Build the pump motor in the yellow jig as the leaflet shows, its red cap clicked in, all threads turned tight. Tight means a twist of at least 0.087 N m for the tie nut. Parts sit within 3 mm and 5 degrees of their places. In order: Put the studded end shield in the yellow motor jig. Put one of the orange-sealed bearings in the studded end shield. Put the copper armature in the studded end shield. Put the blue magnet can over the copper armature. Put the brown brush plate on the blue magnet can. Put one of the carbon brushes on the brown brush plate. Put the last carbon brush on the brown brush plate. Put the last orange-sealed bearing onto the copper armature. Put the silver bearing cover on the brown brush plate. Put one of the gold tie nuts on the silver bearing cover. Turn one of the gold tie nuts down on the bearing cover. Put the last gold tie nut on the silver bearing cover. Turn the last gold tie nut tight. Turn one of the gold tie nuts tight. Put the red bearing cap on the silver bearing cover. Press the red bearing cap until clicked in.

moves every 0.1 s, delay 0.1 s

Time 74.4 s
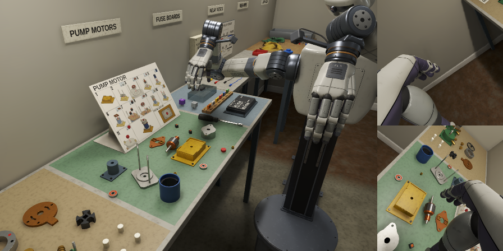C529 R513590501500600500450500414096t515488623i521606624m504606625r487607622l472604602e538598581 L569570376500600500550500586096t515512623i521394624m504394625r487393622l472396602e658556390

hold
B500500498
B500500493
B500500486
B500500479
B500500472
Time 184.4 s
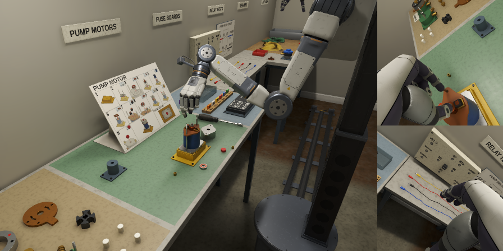C529 R648531648500600500414500551096t515488623i521606624m504606625r487607622l472604602e727538622 L498608470498600497549503587012t515472624i515434625m506457574r490460566l478461559e580597462

hold
L501500512500504500500t500502500i500498500
L502500525500509500500
L503500541500514500500
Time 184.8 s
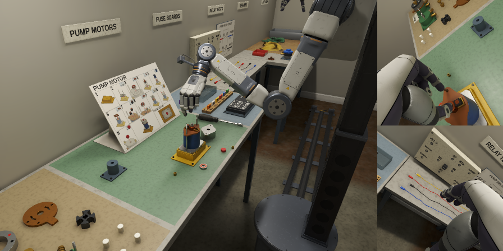C529 R648531648500600500414500551096t515488623i521606624m504606625r487607622l472604602e727538622 L498607473498600497552503585013t515473625i515434625m506457574r490460566l479461559e579597463

L504502548500517500500
L504507550500519500500e504502509
L504514547500520500500e506502505
L504523540500520500500
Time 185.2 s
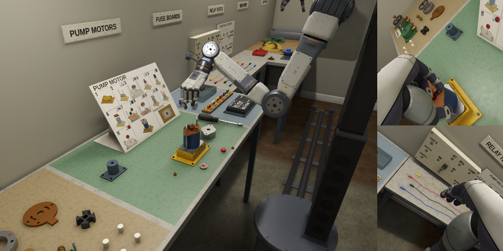C529 R648531648500600500414500551096t515488623i521606624m504606625r487607622l472604602e727538622 L500609490498600497569504572015t515474625i515433625m506456574r490460566l479461559e580597467

L503532534501520500500e509502490
L503541528501520500500e507501479
L502547524501520500500e506501478
L502551520500519500500e509502483
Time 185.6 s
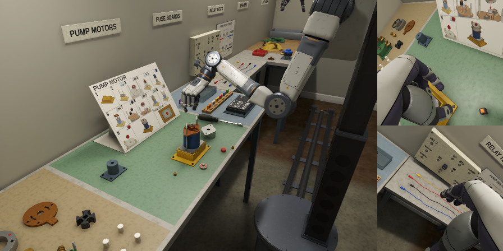C529 R648531648500600500414500551096t515488623i521606624m504606625r487607622l472604602e727538622 L501621503497600498586503551015t515474625i515433625m506456574r490460566l479461559e583598464

L501549517501517500500
L501541512501512500500
L500530505
L500517501
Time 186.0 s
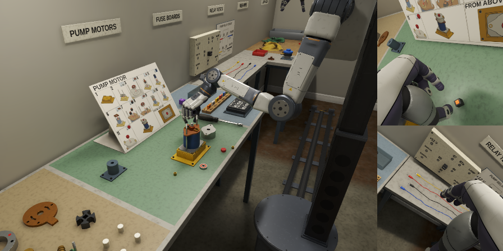C529 R648531648500600500414500551096t515488623i521606624m504606625r487607622l472604602e727538622 L501638509498600499594503534015t515474625i515433625m506456574r490460566l479461559e586599460

L500507500500500501500
hold
hold
hold
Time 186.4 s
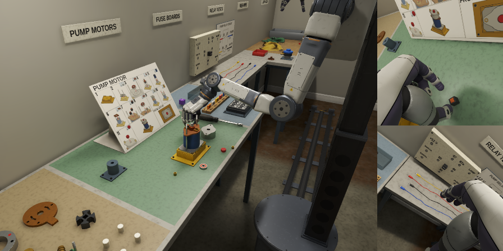C529 R648531648500600500414500551096t515488623i521606624m504606625r487607622l472604602e727538622 L501641509497600499594503533015t515474625i515433625m506456574r490460566l479461559e587599460

hold
L500508499
L500516499
L500522499
L500519500
L500513500
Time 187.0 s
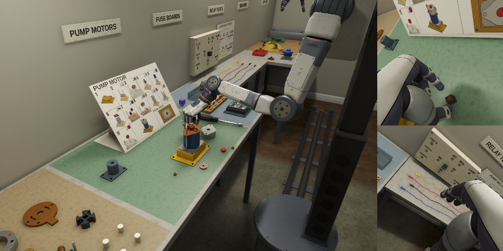C529 R648531648500600500414500551096t515488623i521606624m504606625r487607622l472604602e727538622 L501646509497600499594503533015t515474625i515433625m506456574r490460566l479461559e587599460

hold
hold
hold
Lt501494500i500504500
hold
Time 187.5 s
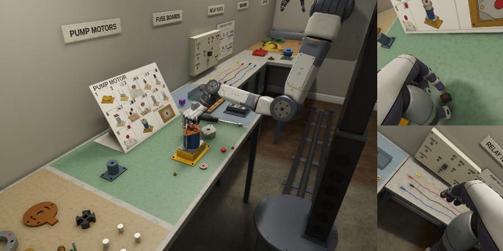C529 R648531648500600500414500551096t515488623i521606624m504606625r487607622l472604602e727538622 L501649509497600499594504533015t515474625i515433625m506456574r490460566l479461559e588599460

Lt500494500i500504500
Lt500495500i500505500
Lt500496500i500505500
Lt500495500i500505500
